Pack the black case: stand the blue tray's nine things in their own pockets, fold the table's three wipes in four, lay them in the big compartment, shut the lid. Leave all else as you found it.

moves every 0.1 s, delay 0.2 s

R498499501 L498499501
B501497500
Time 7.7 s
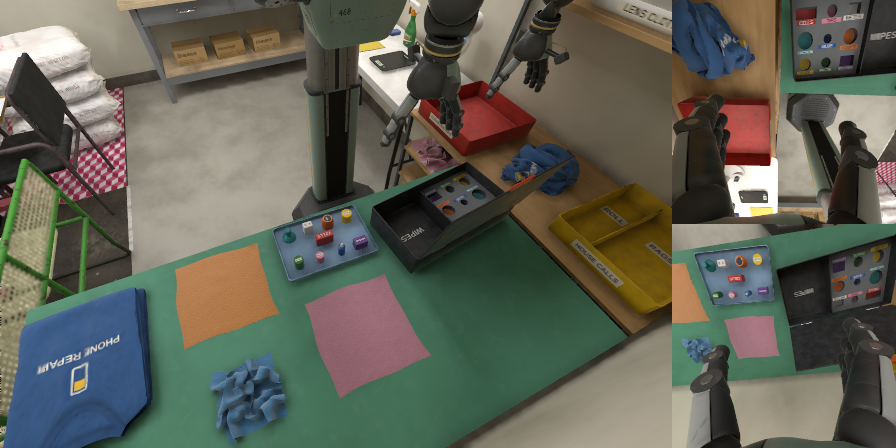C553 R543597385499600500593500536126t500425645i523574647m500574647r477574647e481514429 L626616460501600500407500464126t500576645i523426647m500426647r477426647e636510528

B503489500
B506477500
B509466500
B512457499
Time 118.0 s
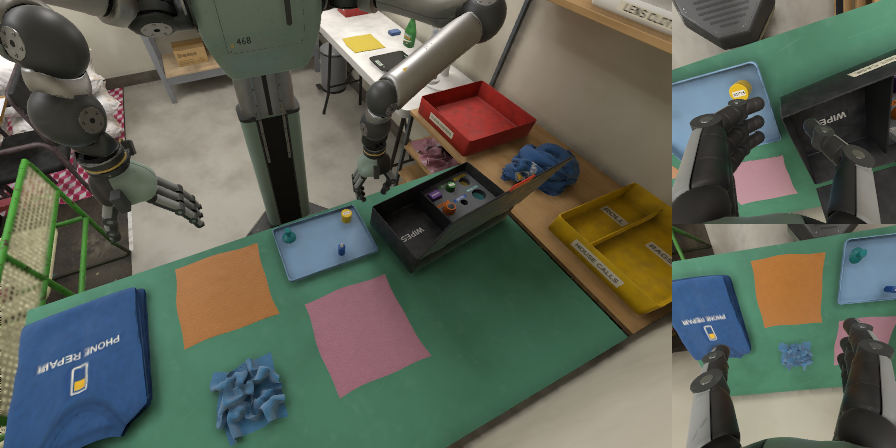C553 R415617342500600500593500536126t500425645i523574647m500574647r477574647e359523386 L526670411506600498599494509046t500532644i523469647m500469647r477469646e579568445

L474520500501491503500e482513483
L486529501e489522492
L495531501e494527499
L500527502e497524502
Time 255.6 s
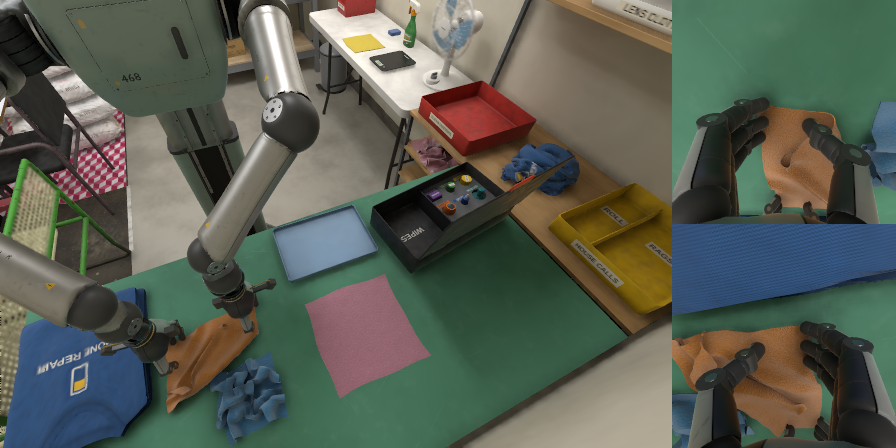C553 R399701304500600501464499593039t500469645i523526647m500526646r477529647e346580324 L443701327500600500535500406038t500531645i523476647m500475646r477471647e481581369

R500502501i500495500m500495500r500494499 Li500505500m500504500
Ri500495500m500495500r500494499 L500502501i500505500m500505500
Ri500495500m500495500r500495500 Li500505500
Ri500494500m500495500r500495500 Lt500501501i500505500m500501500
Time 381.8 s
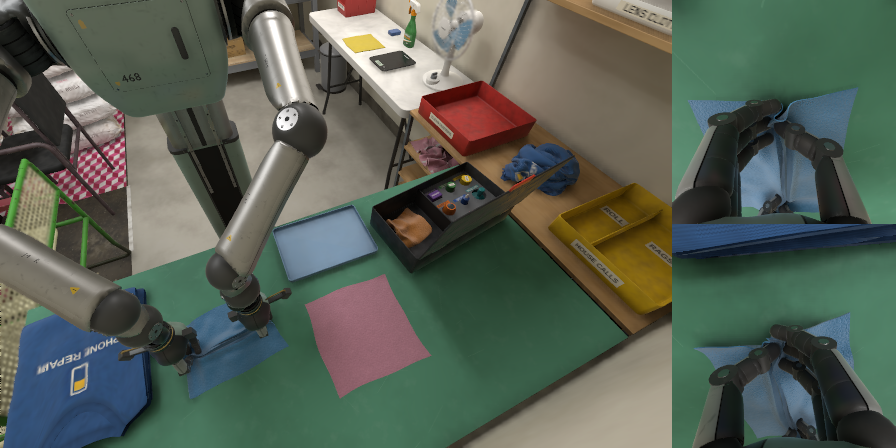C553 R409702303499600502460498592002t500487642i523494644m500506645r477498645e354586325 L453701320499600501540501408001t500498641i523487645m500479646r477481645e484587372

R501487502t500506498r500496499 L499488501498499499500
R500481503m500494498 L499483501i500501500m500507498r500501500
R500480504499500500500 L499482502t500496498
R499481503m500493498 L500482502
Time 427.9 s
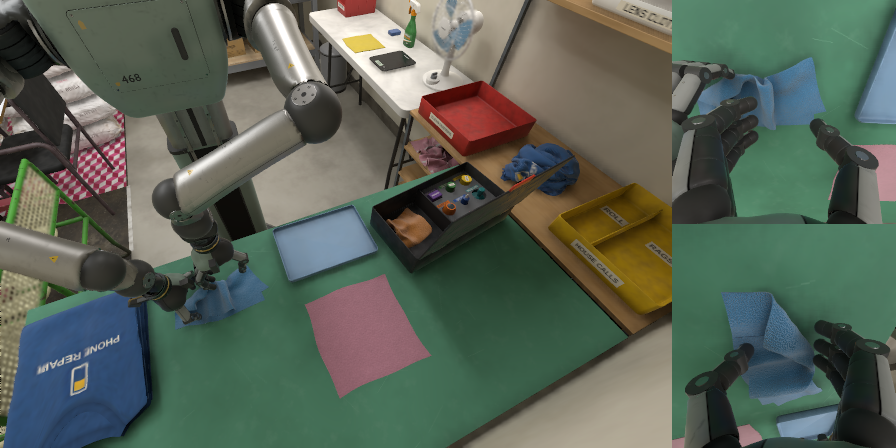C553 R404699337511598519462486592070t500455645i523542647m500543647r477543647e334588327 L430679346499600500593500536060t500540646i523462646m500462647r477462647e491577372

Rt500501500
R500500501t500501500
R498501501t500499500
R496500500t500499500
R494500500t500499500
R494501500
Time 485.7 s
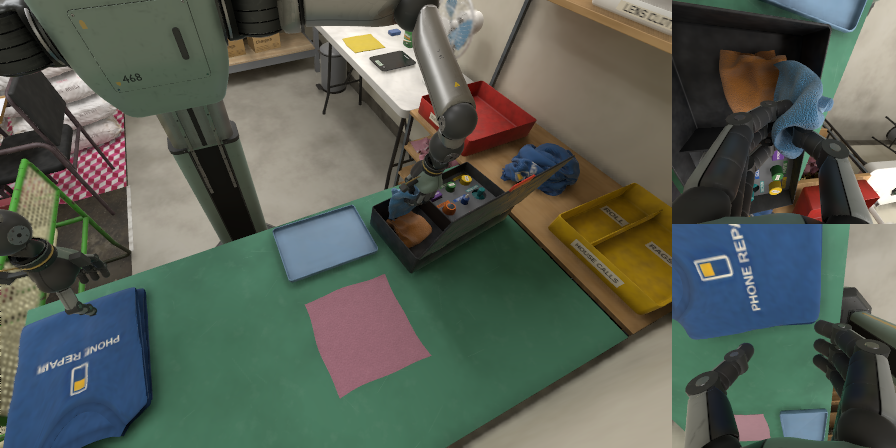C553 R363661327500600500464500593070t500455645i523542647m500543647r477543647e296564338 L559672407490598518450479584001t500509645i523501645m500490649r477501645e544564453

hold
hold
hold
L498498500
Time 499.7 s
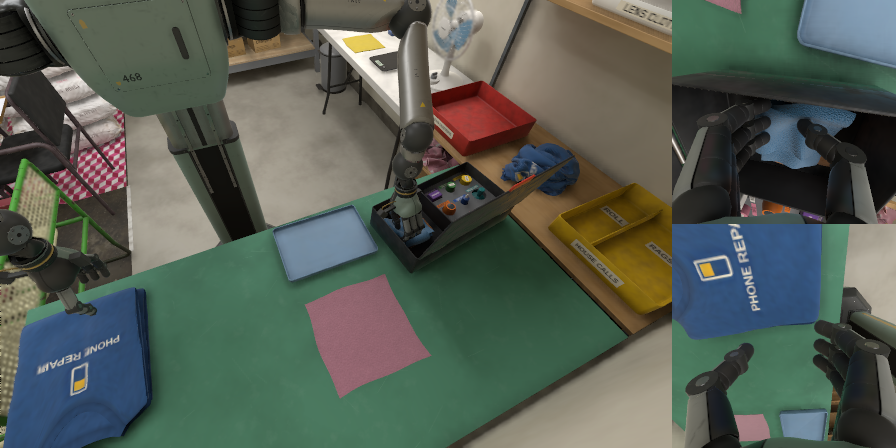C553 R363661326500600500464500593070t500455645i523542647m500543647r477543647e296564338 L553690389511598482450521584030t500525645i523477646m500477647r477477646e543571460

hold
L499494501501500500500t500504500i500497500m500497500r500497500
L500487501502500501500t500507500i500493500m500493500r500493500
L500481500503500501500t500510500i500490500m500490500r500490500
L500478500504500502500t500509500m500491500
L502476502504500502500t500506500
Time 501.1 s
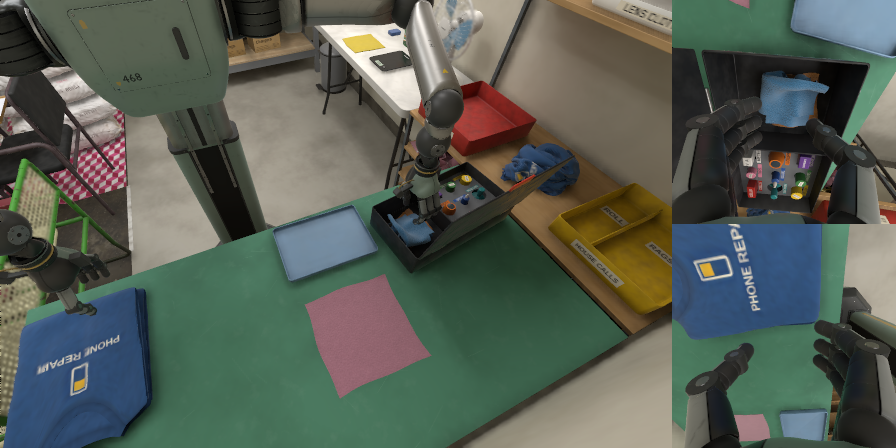C553 R363661326500600500464500593070t500455645i523542647m500543647r477543647e296564338 L558668393502600496449504586052t500535645i523466646m500466647r477466646e544566461

L503491503502500501500
L501495502
hold
hold
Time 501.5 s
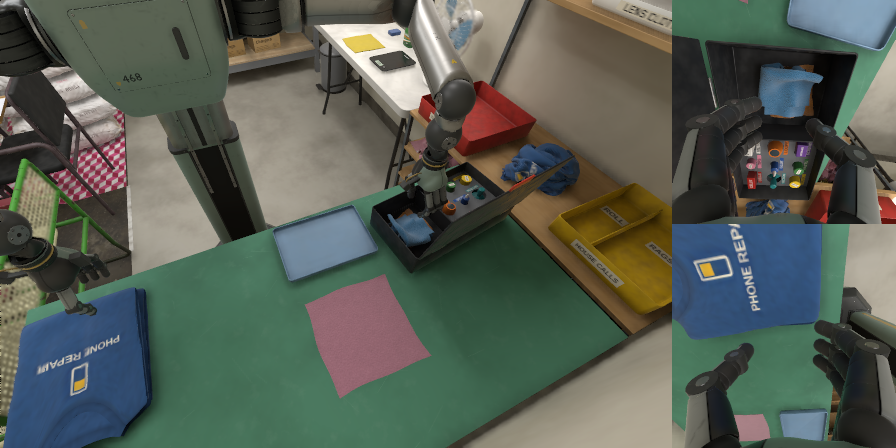C553 R363661327500600500464500593070t500455645i523542647m500543647r477543647e296564338 L560663395500600500449500586052t500535645i523466646m500466647r477466646e544565460

L499504501499500499500
L498509502497500498500
L497514503496500497500
L496517502495500497500
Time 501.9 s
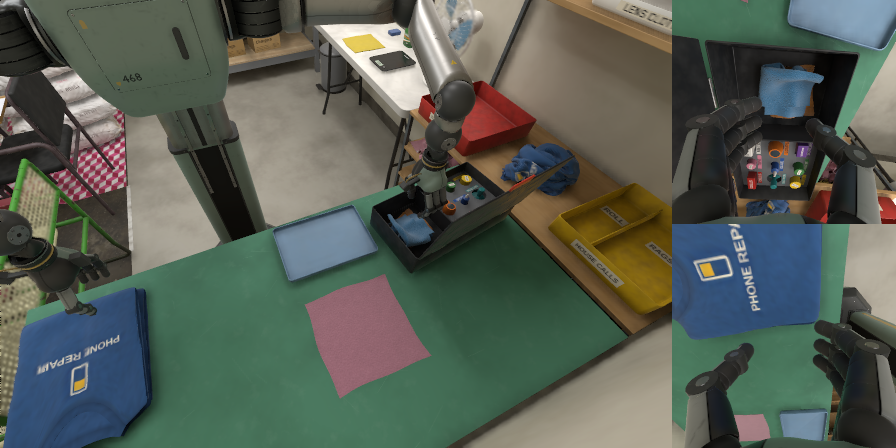C553 R363661326500600500464500593070t500455645i523542647m500543647r477543647e296564338 L560664395501600499449501586052t500535645i523466646m500466647r477466646e544565461

L496518502494500497500
L496518502494500497500
L496519502494500497500
L496519502494500497500
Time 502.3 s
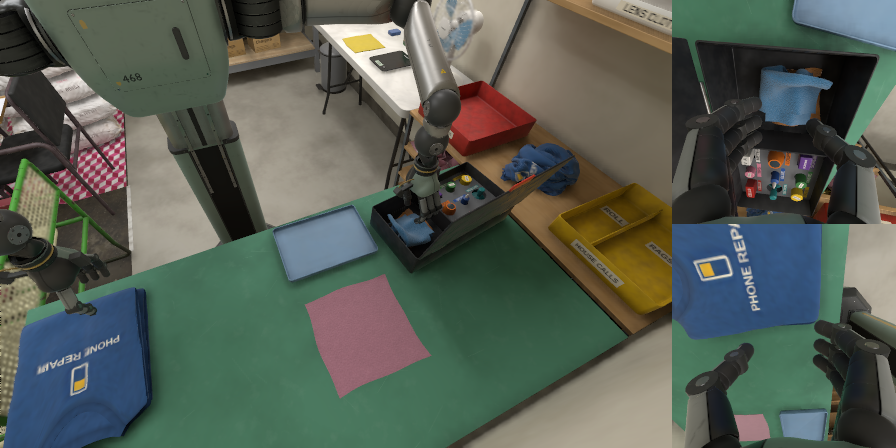C553 R363661327500600500464500593070t500455645i523542647m500543647r477543647e296564338 L559673395506599491449511586052t500535645i523466646m500466647r477466646e543567466

L496518503495500497500
L497518503495500497500
L498519502
L498519502
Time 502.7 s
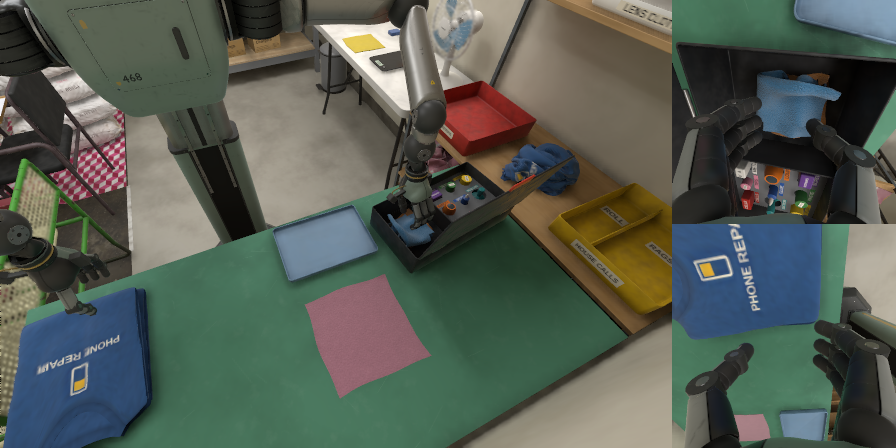C553 R363661327500600500464500593070t500455645i523542647m500543647r477543647e296564338 L558681395510598485450518585052t500535645i523466646m500466647r477466646e542568468

L498517501
L498515501
L498511501
L499506501
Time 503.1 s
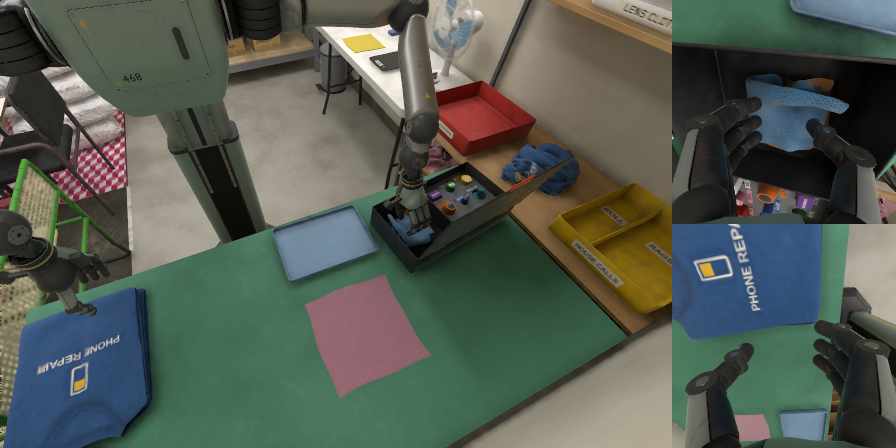C553 R363661326500600500464500593070t500455645i523542647m500543647r477543647e296564338 L557689396511598483450520584052t500535645i523466646m500466647r477466646e543570466

L499503501
L499500501
hold
hold
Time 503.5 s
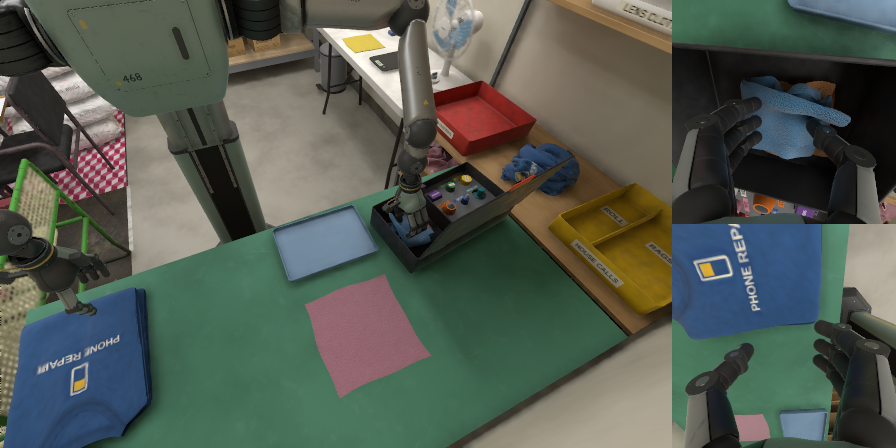C553 R363661327500600500464500593070t500455645i523542647m500543647r477543647e296564338 L557692396511598483450521584052t500535645i523466646m500466647r477466646e543571464

L501499501
L503499502
L504499502
L505499502499500501500
L505499503
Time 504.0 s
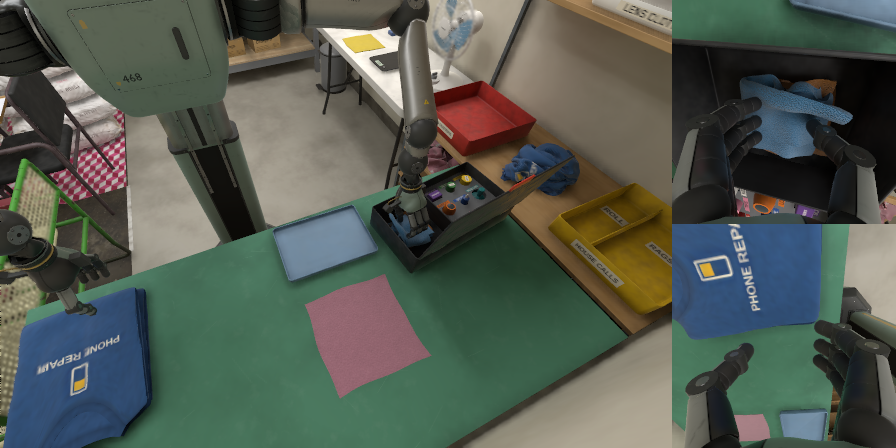C553 R363661326500600500464500593070t500455645i523542647m500543647r477543647e296564338 L558692396511598483450521584052t500535645i523466646m500466647r477466646e543571464

L506499503
L506499502
L505499502e501497496
L505499502
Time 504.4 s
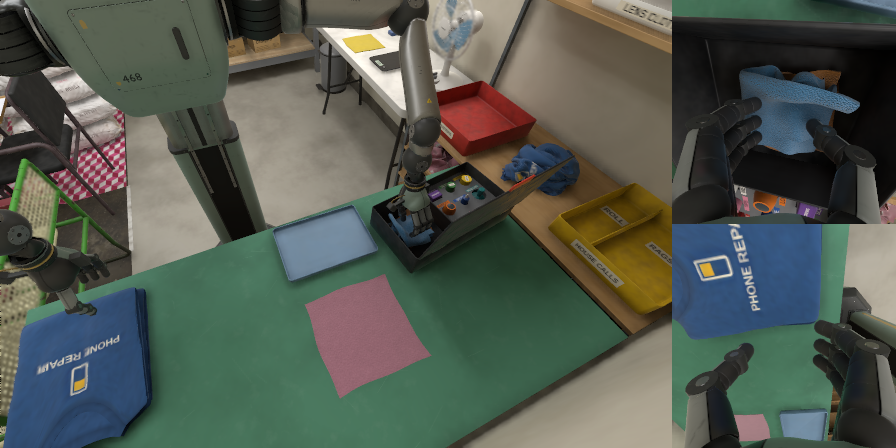C553 R363661327500600500464500593070t500455645i523542647m500543647r477543647e296564338 L561692397510598482450521584052t500535645i523466646m500466647r477466646e543571465

L506499502
L505500503
L505499502
L503498501
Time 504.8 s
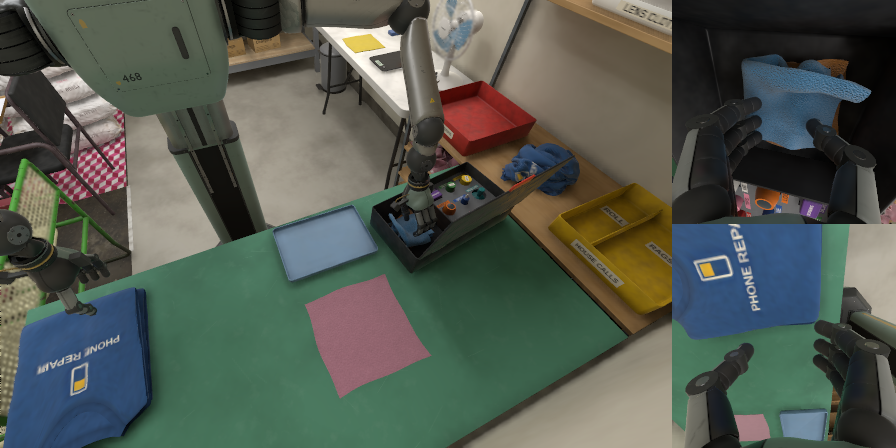C553 R363661326500600500464500593070t500455645i523542647m500543647r477543647e296564338 L563692398510598482450521584052t500535645i523466646m500466647r477466646e543570464

L501498501
L500499501
hold
hold
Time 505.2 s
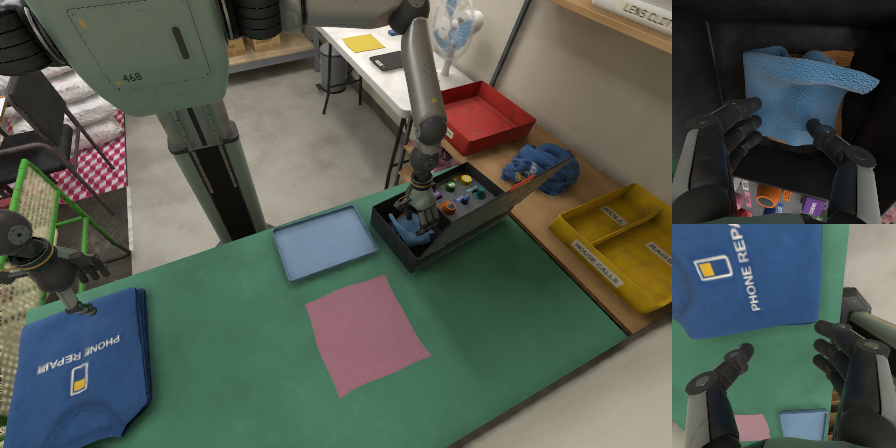C553 R363661327500600500464500593070t500455645i523542647m500543647r477543647e296564338 L565692398510598482450521584052t500535645i523466646m500466647r477466646e543570464

hold
L496498500
L493498499
L490498499
L488498498500501499500
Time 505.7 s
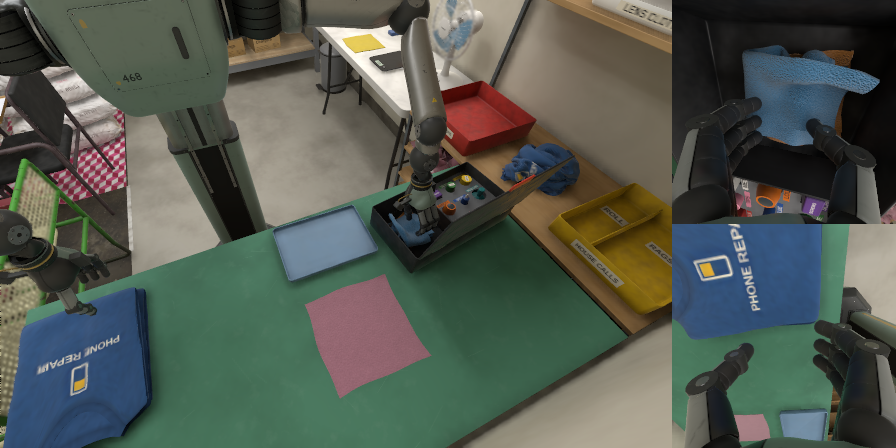C553 R363661327500600500464500593070t500455645i523542647m500543647r477543647e296564338 L565692398510598482450521584052t500535645i523466646m500466647r477466646e543570464

L488498498
L488499498
L490501498
L493502498
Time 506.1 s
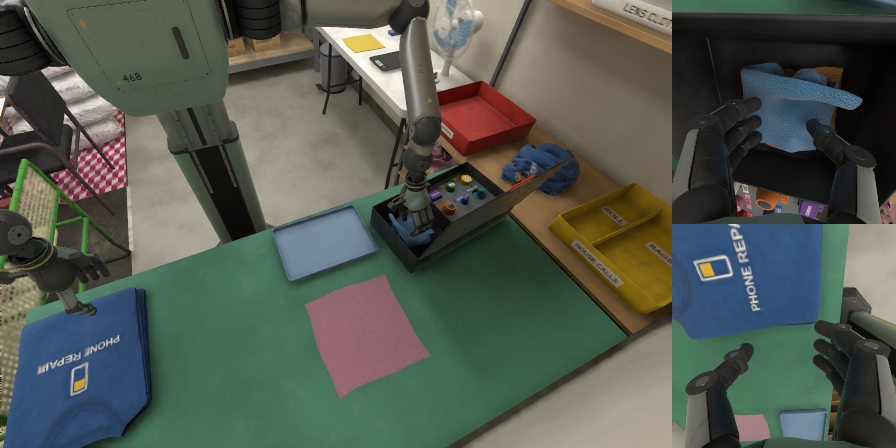C553 R363661326500600500464500593070t500455645i523542647m500543647r477543647e296564338 L560692397511598482451521584052t500535645i523466646m500466647r477466646e543570464

hold
hold
hold
hold
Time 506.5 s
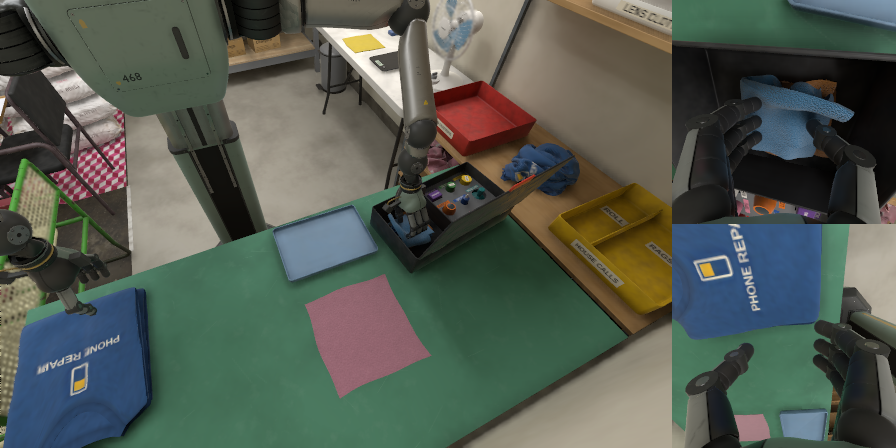C553 R363661327500600500464500593070t500455645i523542647m500543647r477543647e296564338 L558693396511598482451521585052t500535645i523466646m500466647r477466646e543571464

L499500501
L499501501
L499501501
L499501500
L499501500
L499501501
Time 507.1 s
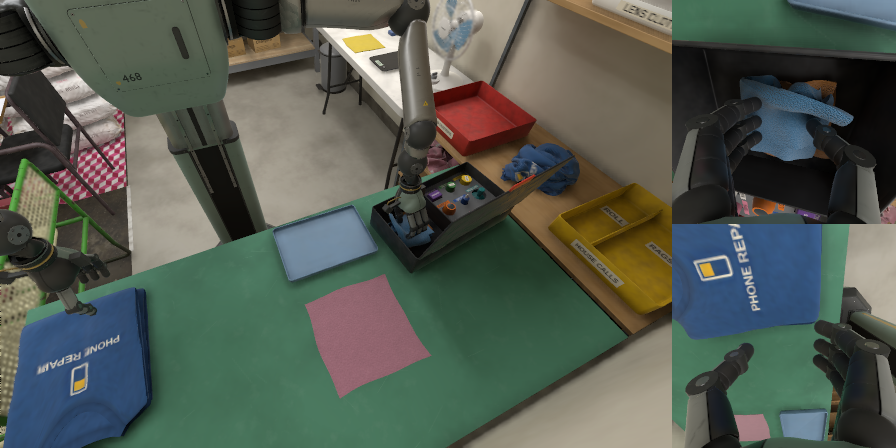C553 R363661326500600500464500593070t500455645i523542647m500543647r477543647e296564338 L558693396511598482451521585052t500535645i523466646m500466647r477466646e543571463

L500501501
L500501500
L499502501
L499502501
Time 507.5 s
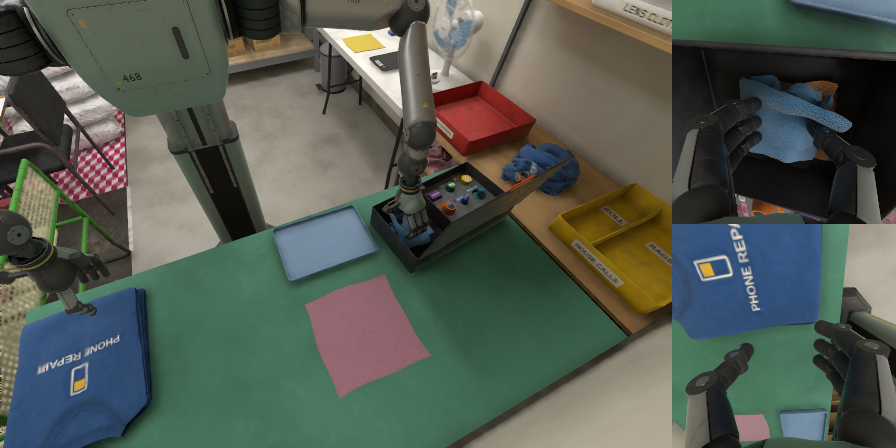C553 R363661327500600500464500593070t500455645i523542647m500543647r477543647e296564338 L558694396511598482451521585052t500535645i523466646m500466647r477466646e543571463

L499501501
L499501501
hold
hold
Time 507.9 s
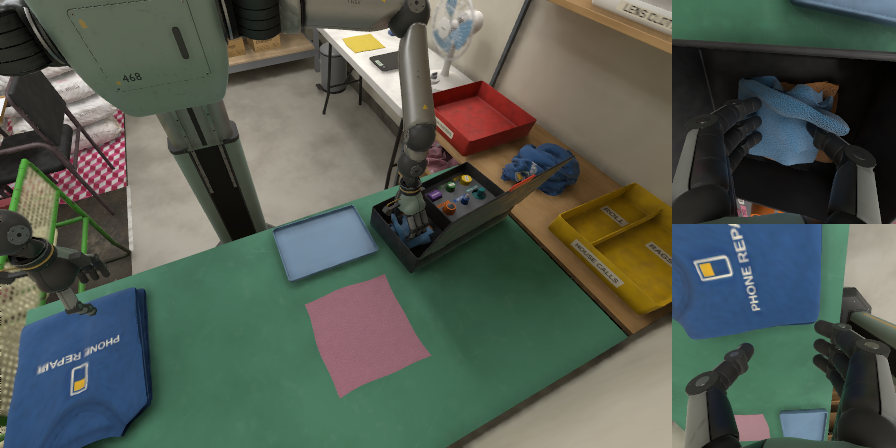C553 R363661326500600500464500593070t500455645i523542647m500543647r477543647e296564338 L558695396511598482451521584052t500535645i523466646m500466647r477466646e543572462

hold
L500499501
L502499502
L504499502t500501500
L505499502500499500500
L506499503
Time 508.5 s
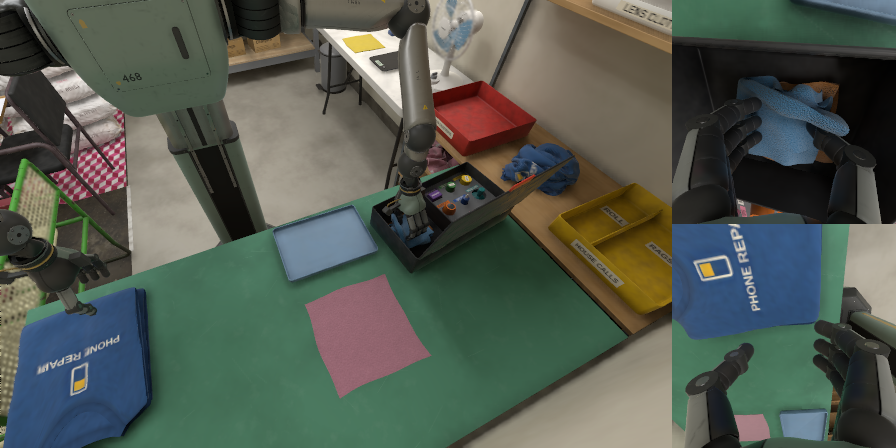C553 R363661326500600500464500593070t500455645i523542647m500543647r477543647e296564338 L558695396511598482451521585052t500535645i523466646m500466647r477466646e543572462

L506499503
L505498502
L505498502
L506499502500500500500
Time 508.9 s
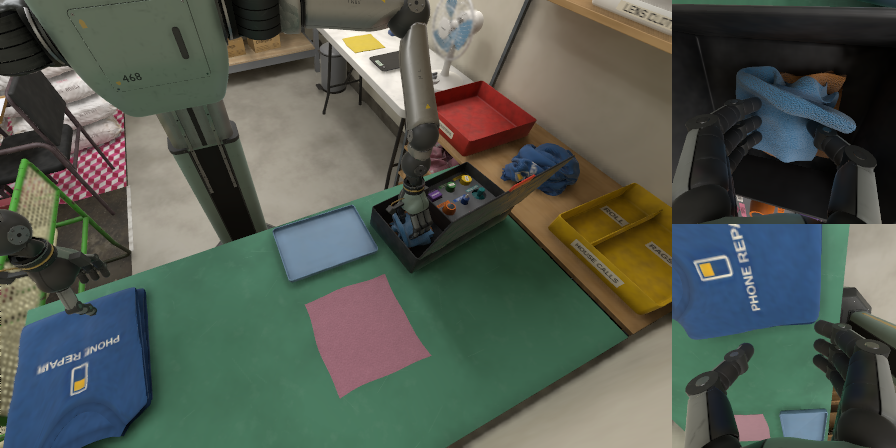C553 R363661326500600500464500593070t500455645i523542647m500543647r477543647e296564338 L561695397511598482450521584052t500536645i523466646m500466647r477466646e543572462

L506499502
L505499501
L504499501
L503499501
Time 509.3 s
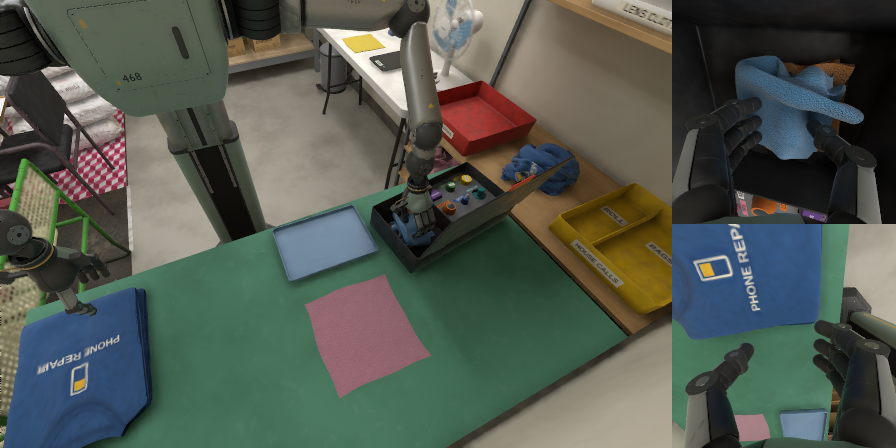C553 R363661327500600500464500593070t500455645i523542647m500543647r477543647e296564338 L564695398511598482450521584052t500536645i523466646m500466647r477466646e543572463

hold
L500499501
Lt500499500
hold
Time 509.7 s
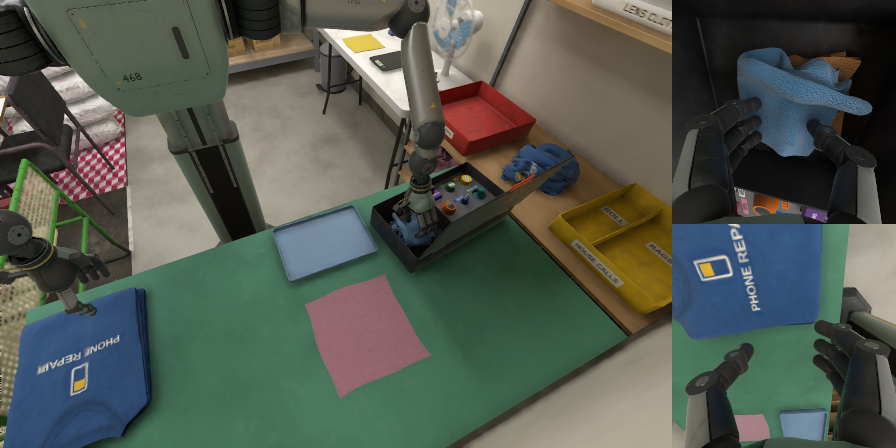C553 R363661327500600500464500593070t500455645i523542647m500543647r477543647e296564338 L565695398511598482450521584052t500536645i523466646m500466647r477466646e543572463

hold
L499492500501500500500
L499485500501500501500
L499479500501500501500
L498475501502500501500
L497473500503500501500
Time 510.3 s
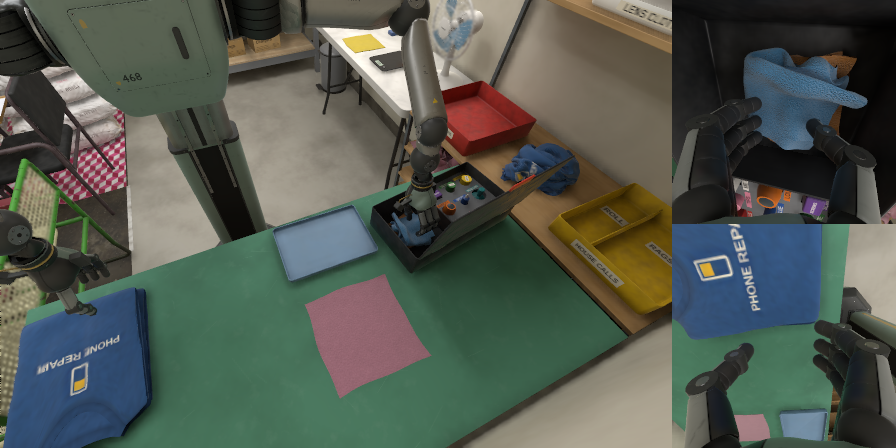C553 R363661326500600500464500593070t500455645i523542647m500543647r477543647e296564338 L565690398510598483450519584052t500535645i523466646m500466647r477466646e543570465

L497473499503500502500
L496473497504500502500
L496473497506500503500
L495474496506500503500
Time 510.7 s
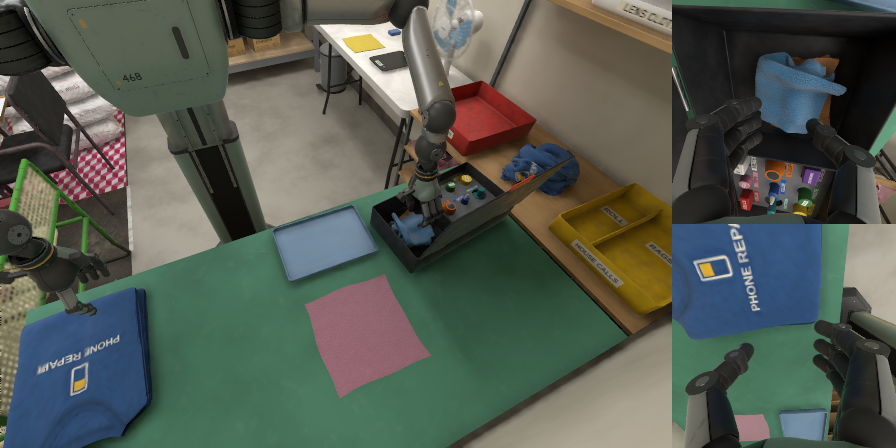C553 R363661327500600500464500593070t500455645i523542647m500543647r477543647e296564338 L564680398508599487450515585052t500535645i523466646m500466647r477466646e543568467

L495474496506500503500
L495475497506500503500
L496478497505500503500
L497483498504500502500e502494488
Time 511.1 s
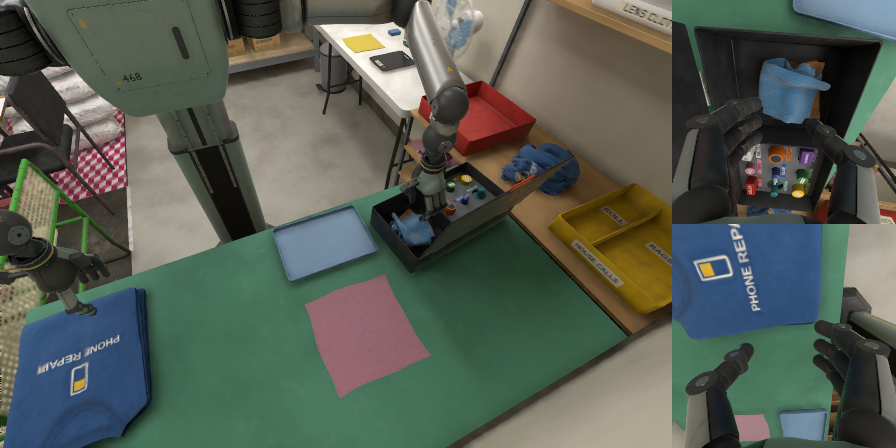C553 R363661326500600500464500593070t500455645i523542647m500543647r477543647e296564338 L563669396503600495449506586052t500535645i523466646m500466647r477466646e543566465

L497489499503500501500e501494490
L498494499
L499498501
hold
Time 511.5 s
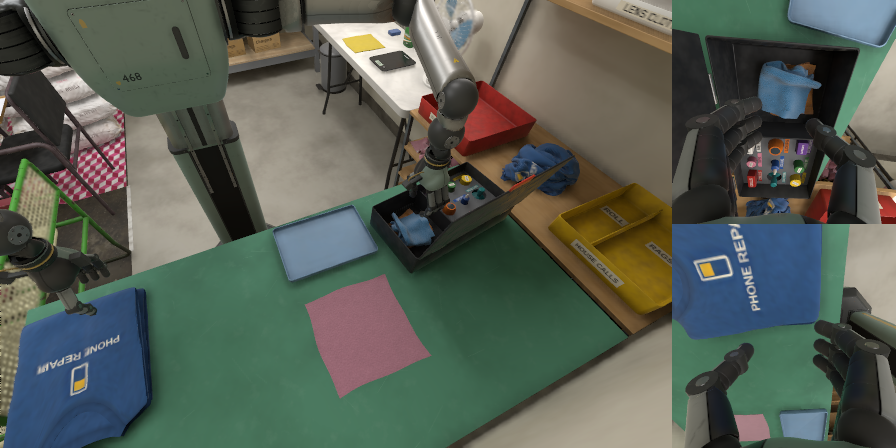C553 R363661326500600500464500593070t500455645i523542647m500543647r477543647e296564338 L561662395500600500449500586052t500535645i523466646m500466647r477466646e544564460

hold
L499504502
L499510503499500500500
L499516505
L498520507499500499500
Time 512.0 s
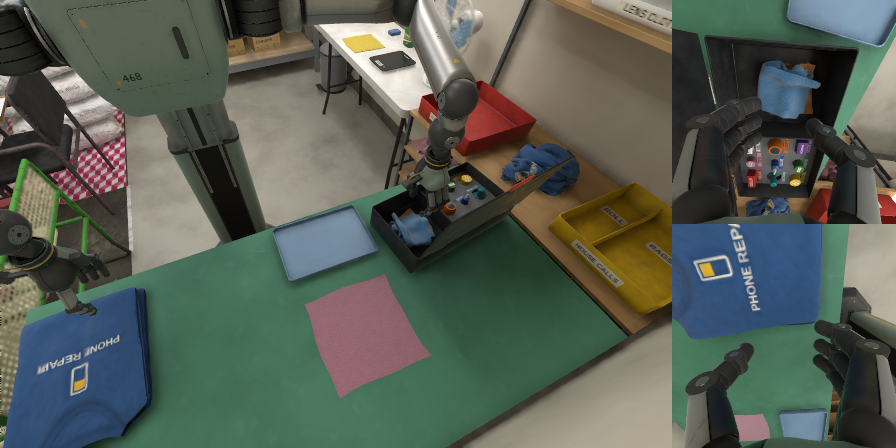C553 R363661327500600500464500593070t500455645i523542647m500543647r477543647e296564338 L561664395500600500449500586052t500535645i523466646m500466647r477466646e544565461

L498521507498500499500
L499521507498500499500
L499521506
L498521505498500499500
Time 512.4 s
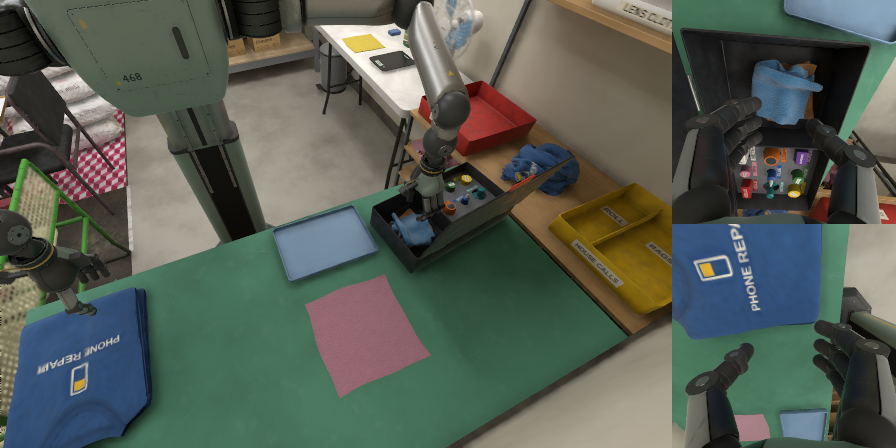C553 R363661326500600500464500593070t500455645i523542647m500543647r477543647e296564338 L561672397501600499449501586052t500535645i523466646m500466647r477466646e544566461

L497521503
L497521502
L498519501
L498517500
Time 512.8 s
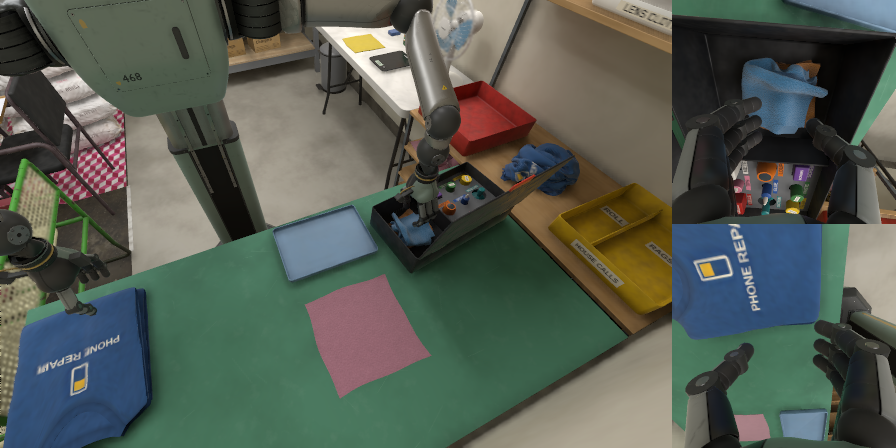C553 R363661326500600500464500593070t500455645i523542647m500543647r477543647e296564338 L561682399502600497449503586052t500535645i523466646m500466647r477466646e544569461

L498513500
L498508500
L498503500
hold
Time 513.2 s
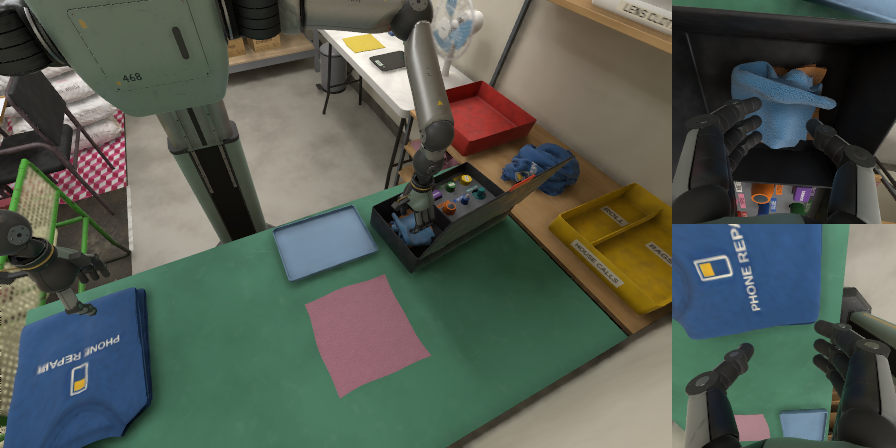C553 R363661326500600500464500593070t500455645i523542647m500543647r477543647e296564338 L560690399502600497449503586052t500535645i523466646m500466647r477466646e544571457

hold
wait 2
L498499500
L496500499
L495501498
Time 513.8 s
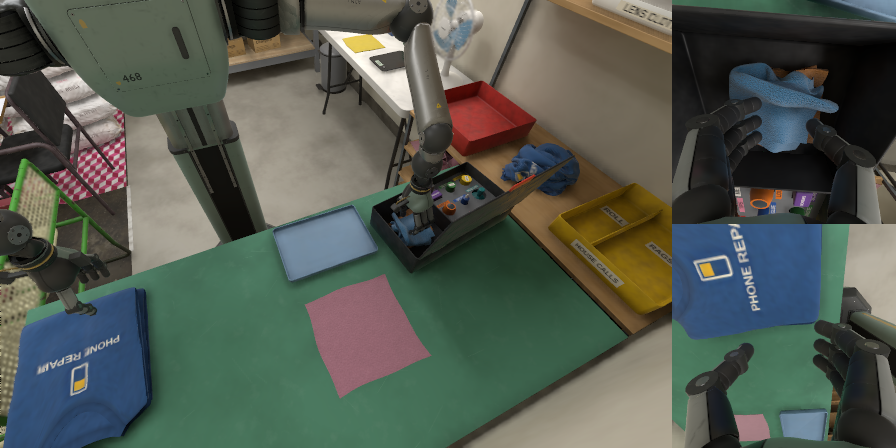C553 R363661327500600500464500593070t500455645i523542647m500543647r477543647e296564338 L560691399502600497449504586052t500535645i523466646m500466647r477466646e544571457

L495501498
L495501498e501498491
L495501498e500498493
L495500498
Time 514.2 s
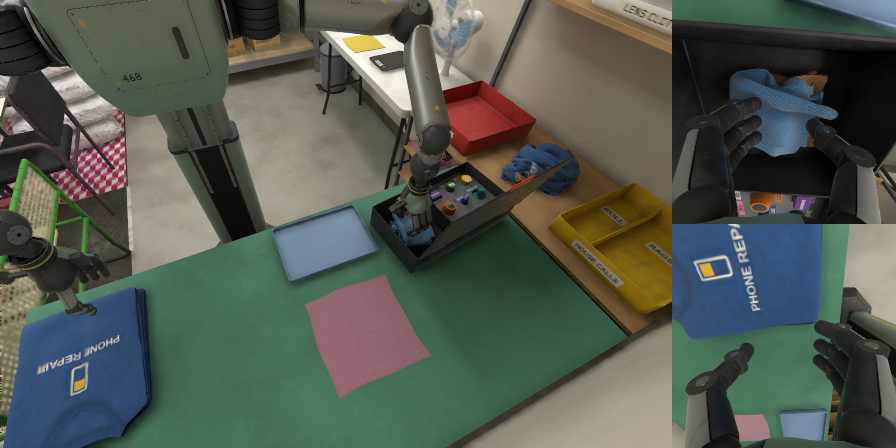C553 R363661326500600500464500593070t500455645i523542647m500543647r477543647e296564338 L559691398502600497449504586052t500535645i523466646m500466647r477466646e544572456

L494501499
L494501498
L494501498
L494501498
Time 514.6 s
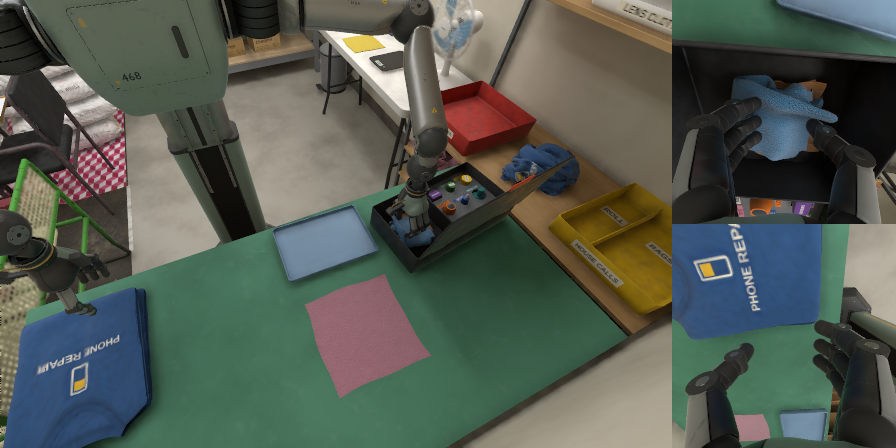C553 R363661327500600500464500593070t500455645i523542647m500543647r477543647e296564338 L556692397502600497449504586052t500535645i523466646m500466647r477466646e544571454

L494501498
L495501498
L495502498
L494502498
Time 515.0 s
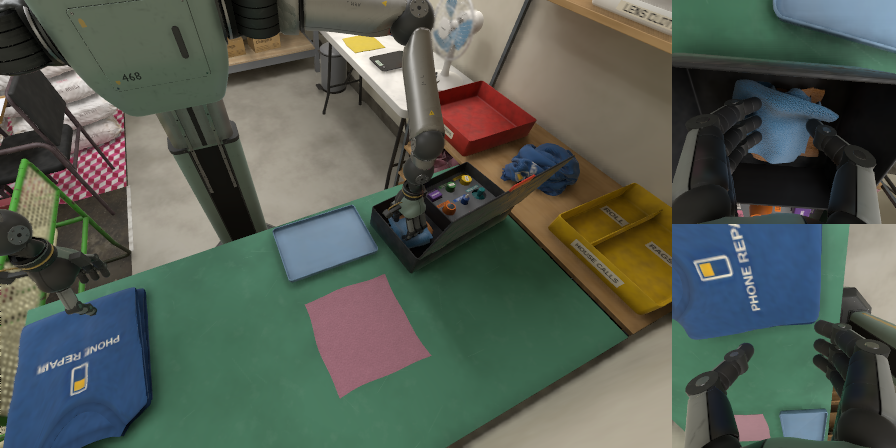C553 R363661326500600500464500593070t500455645i523542647m500543647r477543647e296564338 L554693395502600497449504586052t500535645i523466646m500466647r477466646e544572453

L494501498
L495501498
L495501499
L496501499
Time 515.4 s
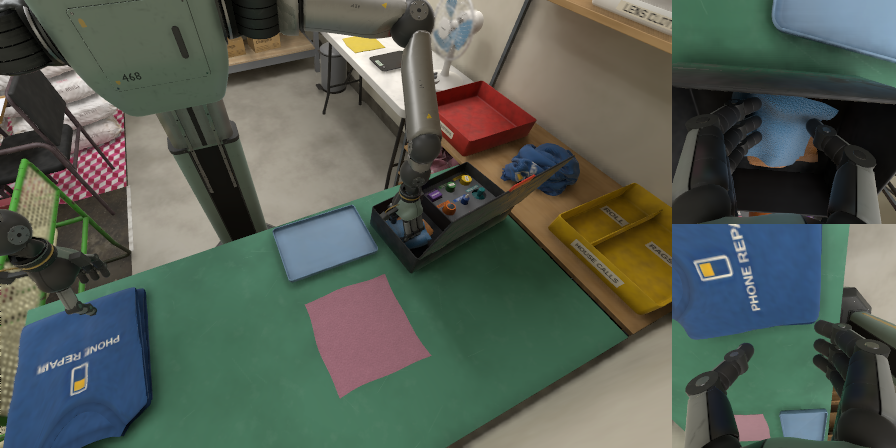C553 R363661326500600500464500593070t500455645i523542647m500543647r477543647e296564338 L552694394502600497449504586052t500535645i523466646m500466647r477466646e544573451

L497501499
L498500500
hold
hold
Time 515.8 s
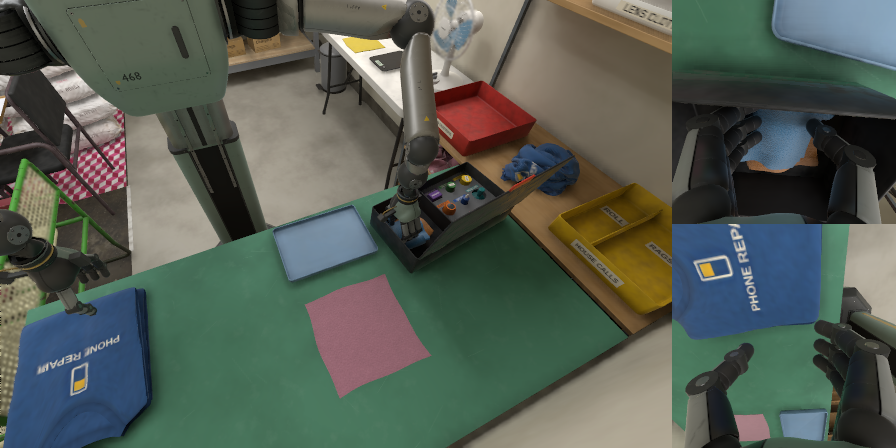C553 R363661326500600500464500593070t500455645i523542647m500543647r477543647e296564338 L551695393502600497449504586052t500535645i523466646m500466647r477466646e544573451

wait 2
L499500501
hold
L499500500
L499500500
hold
L499500501
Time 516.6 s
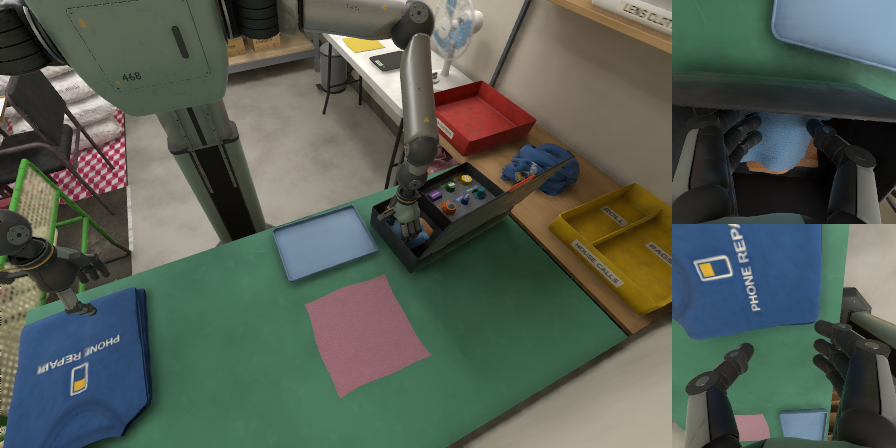C553 R363661327500600500464500593070t500455645i523542647m500543647r477543647e296564338 L551695393502600497449504586051t500535645i523466646m500466647r477466646e544573451

hold
hold
L499500501
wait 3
L499493501i500500501
L500486500
L500479500
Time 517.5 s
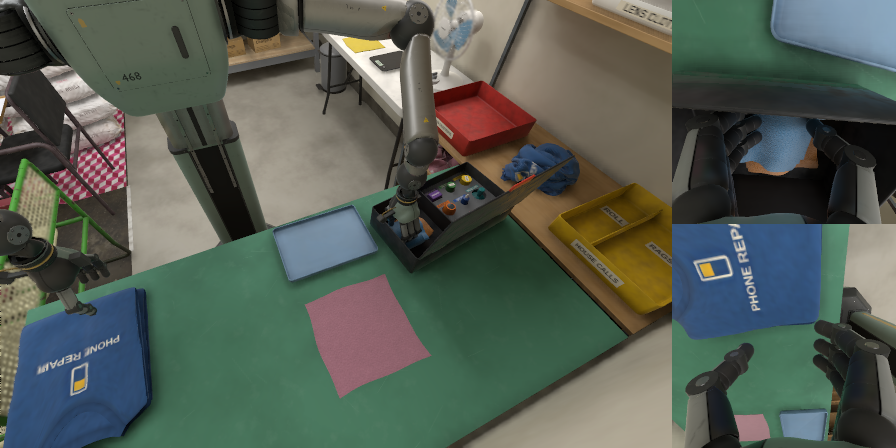C553 R363661326500600500464500593070t500455645i523542647m500543647r477543647e296564338 L551696393502600497449504586052t500535645i523466646m500466647r477466646e544573450

L500474501501500500500
L501472501
L503472500
L506473501501500501500
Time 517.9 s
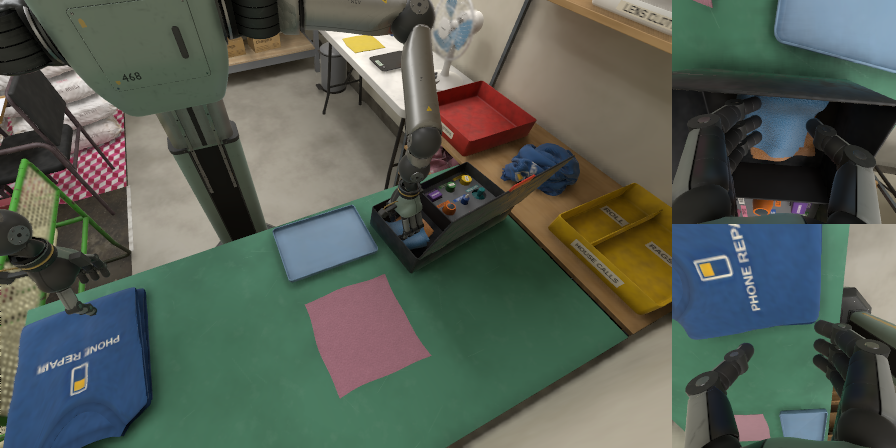C553 R363661327500600500464500593070t500455645i523542647m500543647r477543647e296564338 L551688393502600497449503586052t500535645i523466647m500466647r477466646e544571454

L508473502
L509474502502499501500
L510474502
L509476502
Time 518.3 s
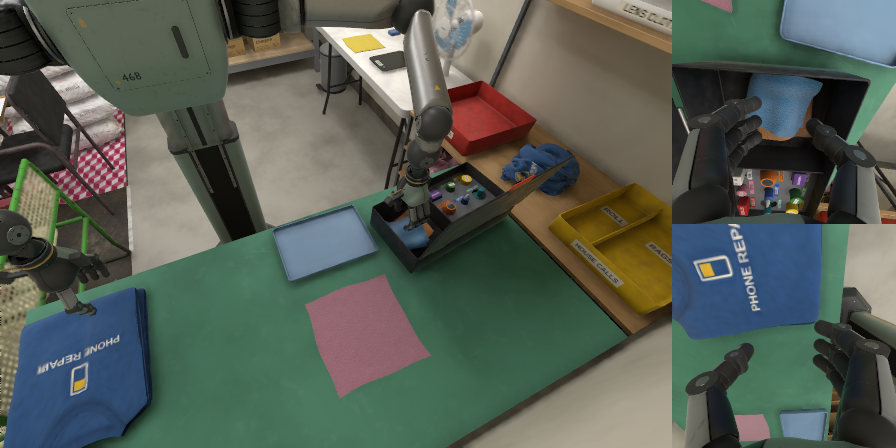C553 R363661326500600500464500593070t500455645i523542647m500543647r477543647e296564338 L553676394501600498449502586052t500535645i523466647m500466647r477466646e544567459

L507479502501500500500
L505484502
L503489501501500500500
L501494501
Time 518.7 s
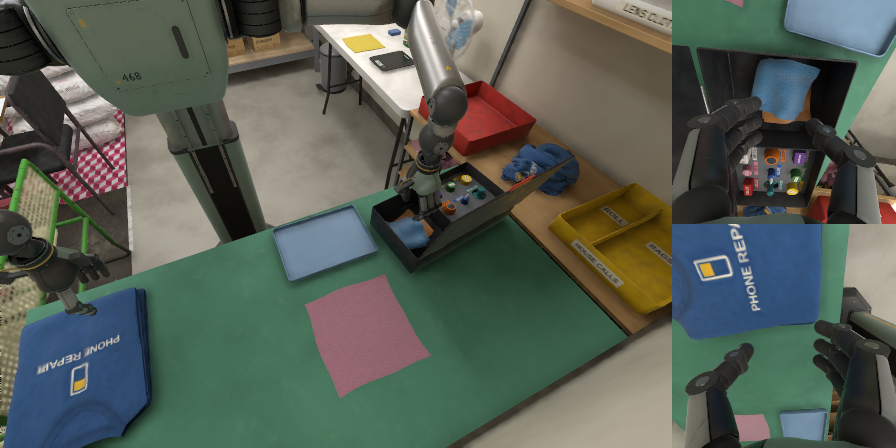C553 R363661327500600500464500593070t500455645i523542647m500543647r477543647e296564338 L558665395500600500449500586052t500535645i523466647m500466647r477466646e544565461

L500497501
hold
hold
R502499501t500501500i500498500m500498500r500498500 L492498499500505500500
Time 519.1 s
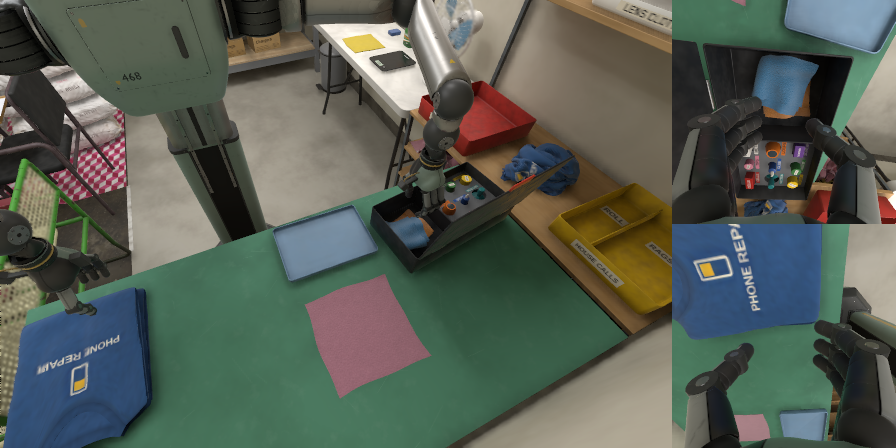C553 R363661326500600500464500593070t500455645i523542647m500543647r477543647e296564338 L559663395500600500449500586052t500535645i523466647m500466647r477466646e544565461

R506499501t500505500i500495500m500495500r500495500 L484497497500510500500
R509499501 L476496495500513500500
R511499501i500495500m500495500r500495500e512496491 L471495493500516500500
R512499501t500505500i500495500m500495500r500495500e514493490 L469494493500518500500
